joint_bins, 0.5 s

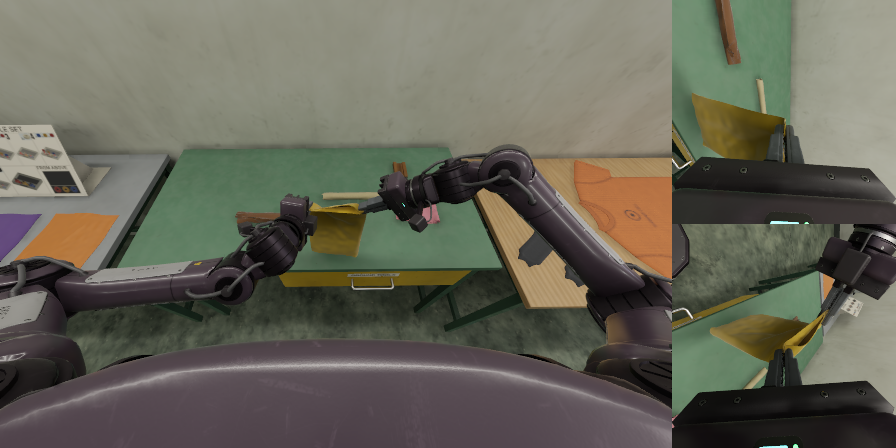R joints 35 52 -33 115 -67 1 146, 469 -73 1201, 20 74 -64, 14 62 77, 2. L joints 47 52 -89 136 34 -70 -41, 474 70 1201, 85 -17 -50, 49 -10 87, 3. Torso joints 944. Base. Head 0 56. Camera 127 -1 1642, 56 0 -83, 0 -100 0

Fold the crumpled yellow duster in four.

113 132 127 132 139 124 120 0 148 124 89 124 158 129 121 3 128 128 128 128 128 128
